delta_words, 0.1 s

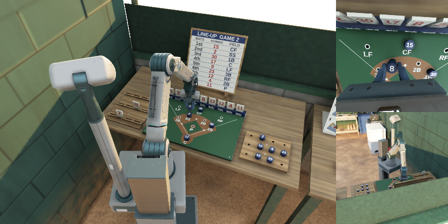R 80 1102 1125, 0 100 0, 96 0 -28, 30. Base. Camera 1990, -4 71 70, 100 5 0

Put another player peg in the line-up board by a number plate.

R left 38 down 1 away 43 tipaway 0 close 30 B500500500
